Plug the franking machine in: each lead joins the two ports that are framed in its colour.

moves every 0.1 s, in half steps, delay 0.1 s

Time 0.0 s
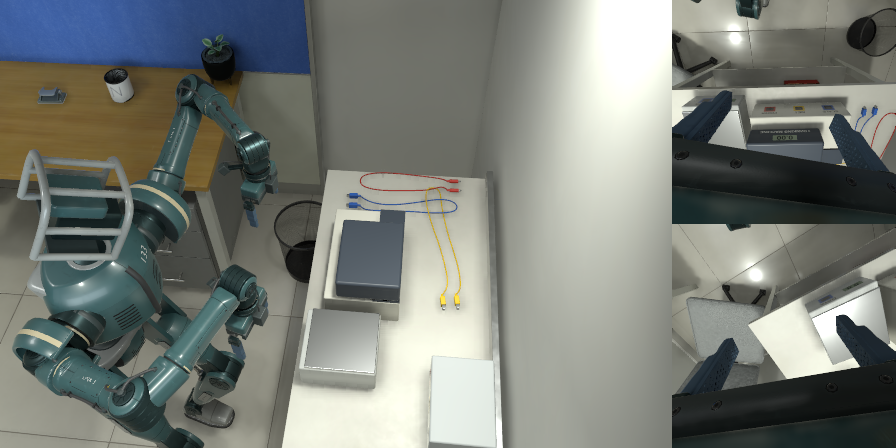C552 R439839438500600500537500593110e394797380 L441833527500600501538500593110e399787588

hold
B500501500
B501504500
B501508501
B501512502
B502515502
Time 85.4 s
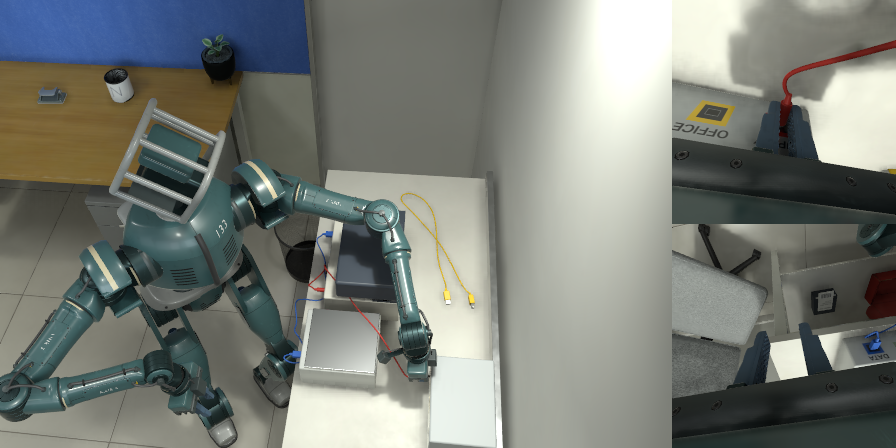C552 R408883415534594498505500600034e317827398 L542906441515599498512500599011e518830511

L520500498
hold
hold
L510500499
L506500500
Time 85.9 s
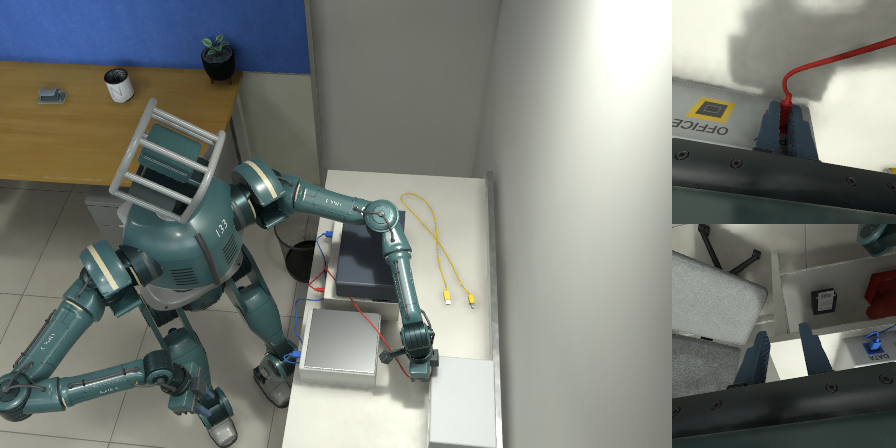C552 R408883415534594498505500600034e317827398 L542906441515599498512500599011e518829511

L500500500
L496500501
hold
hold
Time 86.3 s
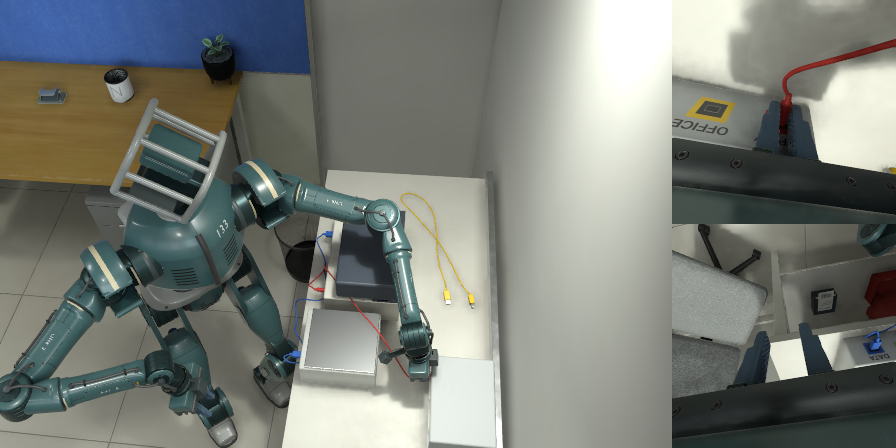C552 R409883415534594498505500600034e317827398 L542906441517599498512500599011e518828512

L498498501500500500514
L500494500
L496474501
L490448503
L490416509500504500500
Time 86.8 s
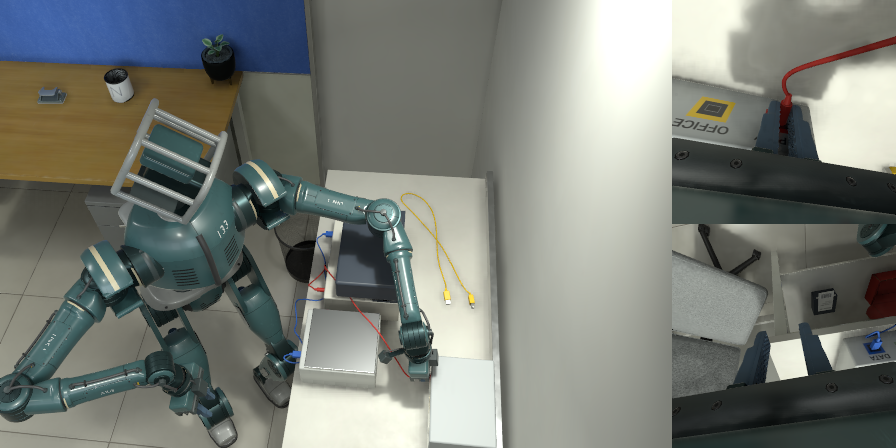C552 R409884415534594498505500600034e317827398 L542906441516599498513500599011e518828512

L491388521500512500515
L500428537502524501500
L513454546505532503500e510476555
L515460552505534503500e507476554
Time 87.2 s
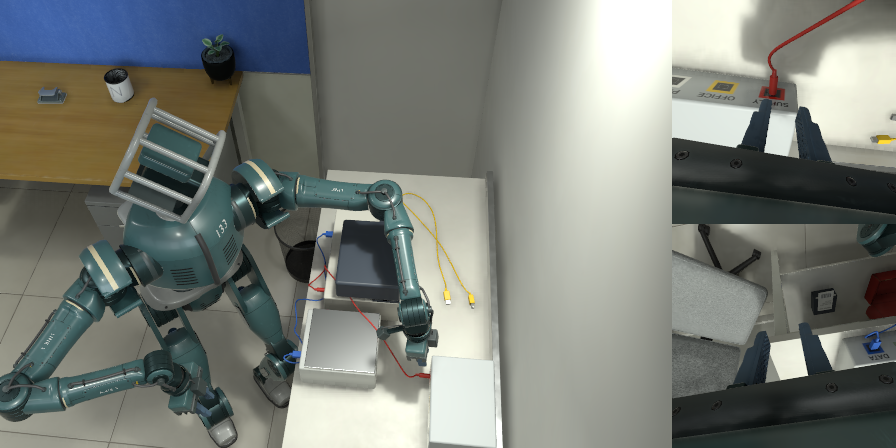C552 R409883415534594498505500600034e317827398 L542888447516599496526500597028e520821520

L512460557505536503500
L515470558505536505500
L519480561505536505500
L522488562505536503500
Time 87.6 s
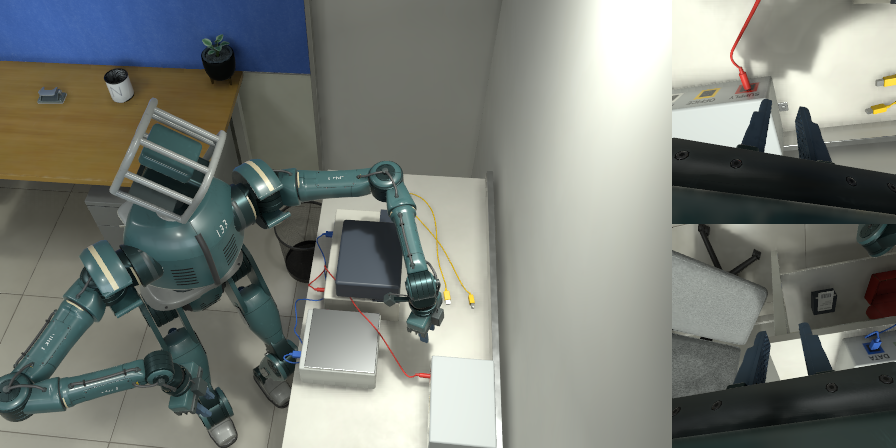C552 R409883415534594498505500600034e317827398 L545880459512599496551498586028e521817533

L522496564505536503500
L524506564503538503500
L524514562503538503500
L525522559505536503500
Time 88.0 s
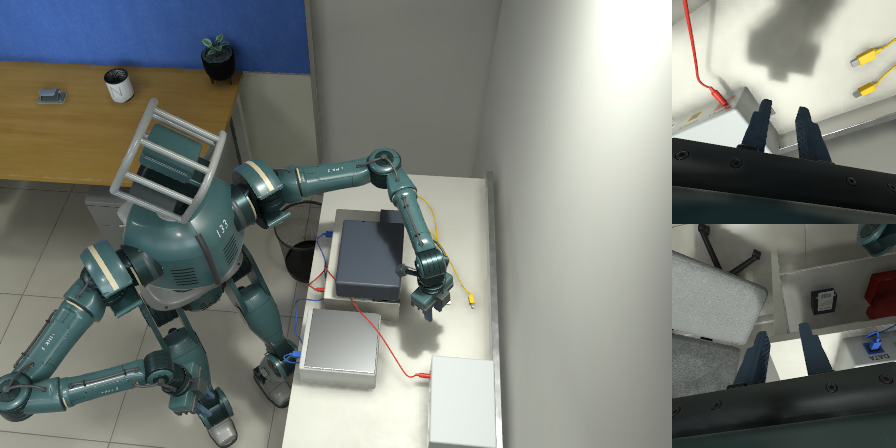C552 R409883415534594498505500600034e317827398 L550880475508600495576497565028e521819548

L527528557505536503500
L527536552505536503500
L526542549505538503500
L527548544505538503500
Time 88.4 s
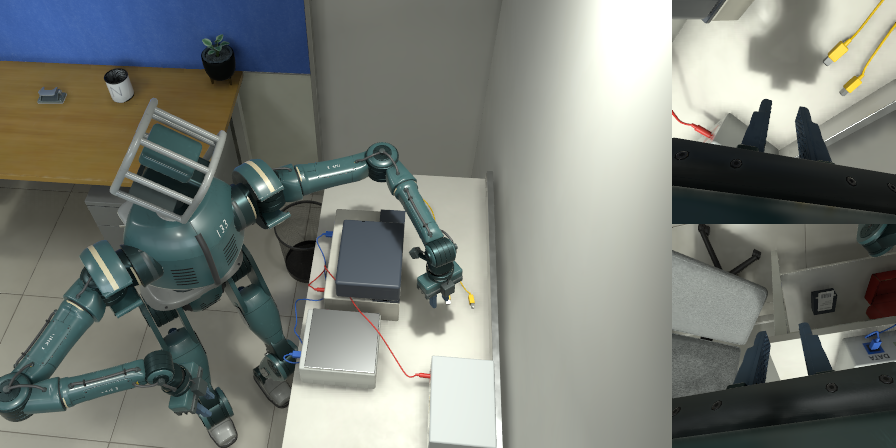C552 R409883415534594498505500600034e317827398 L555887485505600496589497545028e520822553

L529552542505536503500
L529554542503536503500e499508504
L529552542503536503500e501508502
L526548538505534503500e501508498
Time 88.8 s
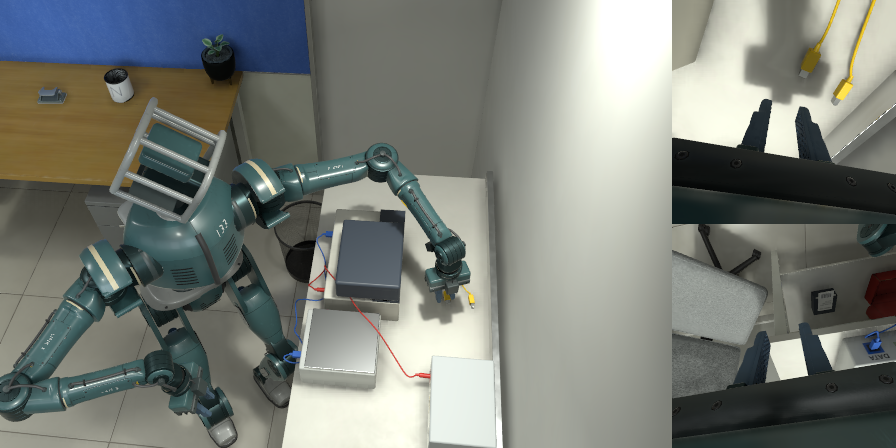C552 R409883415534594498505500600034e317827398 L561898495502600498598499519028e519824555

L522544533505532503500
L517530524502524501500
L511520516500514500500
L506510507500508500500
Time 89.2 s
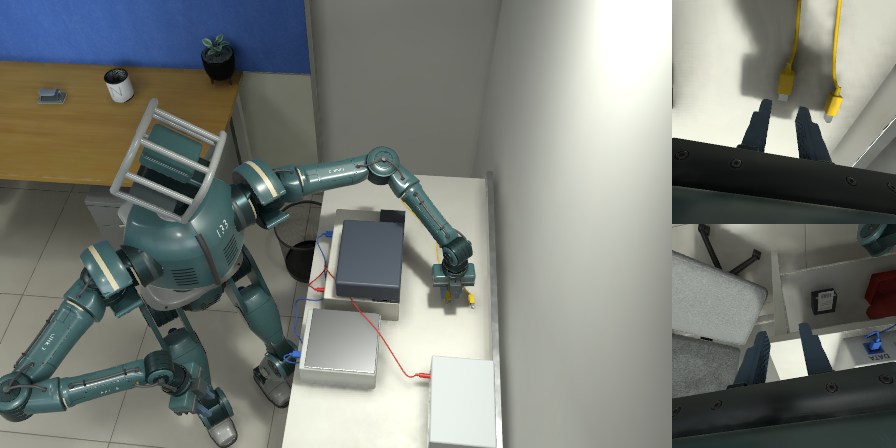C552 R409883415534594498505500600034e317827398 L566906501500600500600500498028e519826555

hold
hold
hold
L498504507496496499503
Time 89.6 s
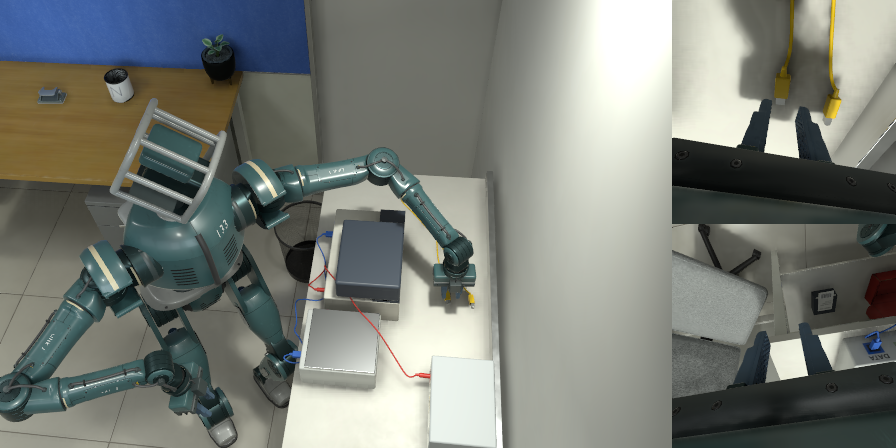C552 R409883415534594498505500600034e317827398 L566907502500600500600500496028e519827554

L496508514489492499500
L495510520484490501500
L495512520482490501500
L496520516485492500500
